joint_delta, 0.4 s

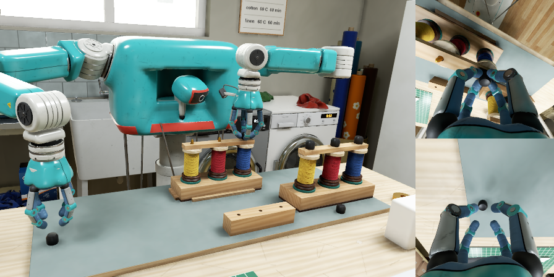R joints 58 72 -62 96 86 -83 -9, 466 -393 72, -1 0 -100, 71 71 -1, 34, tips 0 -24 123, 24 0 123, 0 24 123, -24 0 123. L joints 85 45 -69 123 -86 92 -102, 333 106 171, 0 0 -100, -95 31 0, 16, tips 0 14 122, 14 0 123, 0 -15 123, -16 0 122. Torso joints 482. Base. Camera 1123 -358 422, -88 39 -28, 39 92 5

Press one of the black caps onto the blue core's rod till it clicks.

Rt500500499i500500500m500501500r500500500 L510507511495519509500513t500508500i509500500m500491499r492500500 B500500500
